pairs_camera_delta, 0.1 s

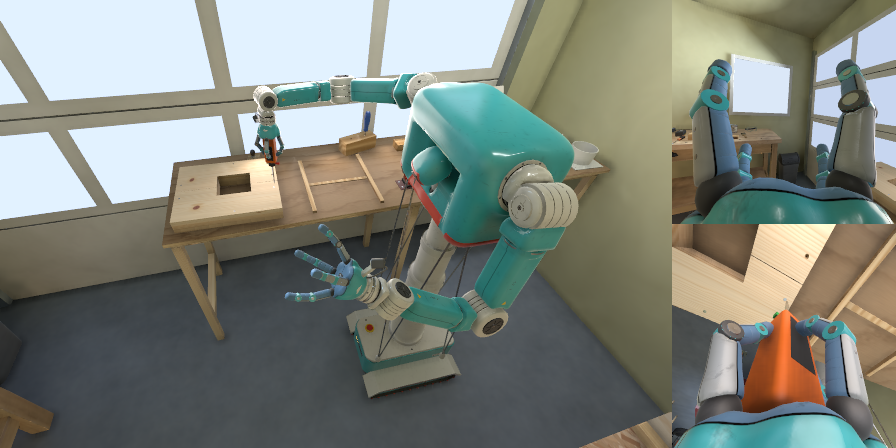R -256 -278 1248, -6 73 68, 100 10 -2, 35, tips 0 -24 122, 25 0 121, 0 25 121, -23 0 122. L -56 76 621, -84 -41 -35, 44 -90 1, 126, tips 0 73 123, 73 0 123, 0 -73 123, -73 0 123. Base. Camera 910, 3 -71 -70

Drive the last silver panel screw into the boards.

R: position x=+24 y=-31 z=+17 rotation rx=-0.3 ry=+2.9 rz=+3.0 grip=-15 thumb thumb_x=+0 thumb_y=+31 thumb_z=-20 index index_x=-42 index_y=+0 index_z=-31 middle middle_x=+0 middle_y=-41 middle_z=-31 ring ring_x=+41 ring_y=+0 ring_z=-32 | L: position x=+1 y=+0 z=+0 | base forward=+0 left=+0 turn_left=+0.0
